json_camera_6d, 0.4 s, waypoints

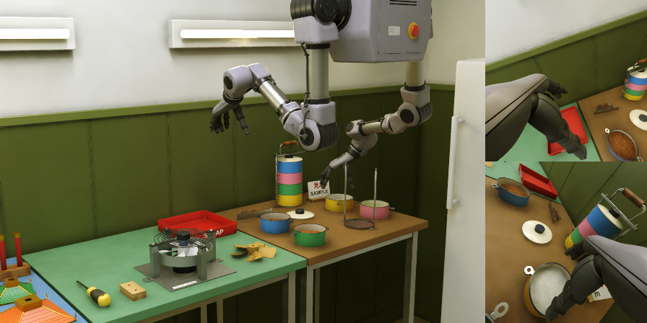R 384 98 2331, 1 98 20, -99 -2 16, 96, tips 15 -12 123, 26 105 124, 5 106 125, -16 106 122, -40 102 103. L -25 -108 1945, 25 87 43, 65 17 -74, 96, tips 15 12 123, 26 -105 124, 5 -106 125, -16 -106 122, -40 -102 103. Base. Camera 664, -1 -98 -20
{"right": {"position": [0.384, 0.098, 2.331], "rotation": [-0.159, 0.200, -0.967, -0.987, -0.021, 0.158], "gripper": 0.096, "thumb": [0.015, -0.012, 0.123], "index": [0.026, 0.105, 0.124], "middle": [0.005, 0.106, 0.125], "ring": [-0.016, 0.106, 0.122], "little": [-0.040, 0.102, 0.103]}, "left": {"position": [-0.025, -0.108, 1.945], "rotation": [0.715, -0.463, 0.524, 0.654, 0.175, -0.736], "gripper": 0.096, "thumb": [0.015, 0.012, 0.123], "index": [0.026, -0.105, 0.124], "middle": [0.005, -0.106, 0.125], "ring": [-0.016, -0.106, 0.122], "little": [-0.040, -0.102, 0.103]}, "base": [0.000, 0.000, 0.000]}

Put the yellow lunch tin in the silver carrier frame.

{"right": {"position": [0.388, 0.098, 2.331], "rotation": [-0.165, 0.200, -0.966, -0.986, -0.023, 0.163], "gripper": 0.096, "thumb": [0.015, -0.012, 0.123], "index": [0.026, 0.105, 0.124], "middle": [0.005, 0.106, 0.125], "ring": [-0.016, 0.106, 0.122], "little": [-0.040, 0.102, 0.103]}, "left": {"position": [-0.026, -0.108, 1.945], "rotation": [0.715, -0.462, 0.525, 0.654, 0.176, -0.736], "gripper": 0.096, "thumb": [0.015, 0.012, 0.123], "index": [0.026, -0.105, 0.124], "middle": [0.005, -0.106, 0.125], "ring": [-0.016, -0.106, 0.122], "little": [-0.040, -0.102, 0.103]}, "base": [0.000, 0.000, 0.000]}
